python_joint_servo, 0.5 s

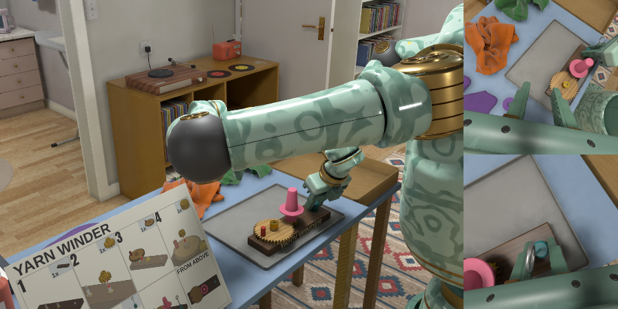R joints 83 7 -128 98 -163 83 109, 426 -52 49, 44 -13 -89, -29 -96 0, 23. L joints 84 57 -94 106 -103 52 -37, 497 195 210, 23 -52 -82, -92 -39 0, 34. Torso joints 307. Camera -172 878 712, 63 -65 -43, -72 -69 -1
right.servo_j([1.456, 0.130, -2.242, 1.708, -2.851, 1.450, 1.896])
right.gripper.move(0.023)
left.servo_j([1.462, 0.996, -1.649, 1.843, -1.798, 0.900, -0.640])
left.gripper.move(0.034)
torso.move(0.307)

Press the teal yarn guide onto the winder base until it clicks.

right.servo_j([1.471, 0.147, -2.232, 1.739, -2.843, 1.450, 1.887])
right.gripper.move(0.000)
left.servo_j([1.465, 0.998, -1.648, 1.849, -1.801, 0.902, -0.636])
